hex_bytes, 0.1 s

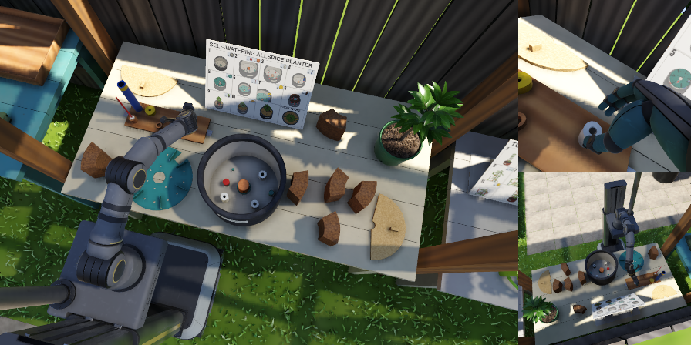R -300 1310 615, -35 94 2, 24 7 97, 42, tips 12 12 105, 18 66 106, 4 67 105. Base. Camera 1395, 0 96 28, 100 0 0

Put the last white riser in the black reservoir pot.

7D580A8668008008007B6800800800800800800800800800800800800
